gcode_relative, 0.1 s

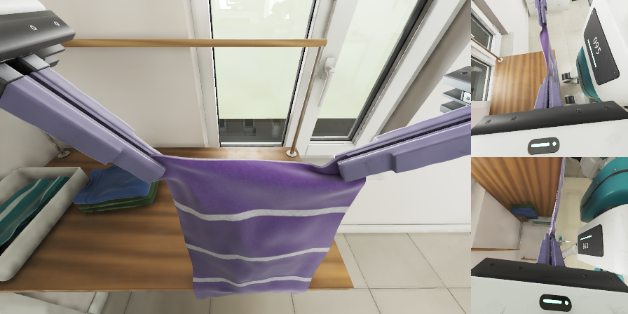R 293 -126 331, 4 87 -50, -99 9 7, 2. L 288 90 335, 3 -60 -80, -100 -3 -1, 2. Base. Head 0 42. Camera 154 0 468, 74 0 -67, 0 -100 0

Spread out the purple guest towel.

T1 G91 G1 X15.6 Y-0.1 Z-11.0 A-0.1 B1.7 C-1.7 S0.0
T2 G91 G1 X14.6 Y0.1 Z-10.9 A0.8 B0.0 C0.3 S3.1
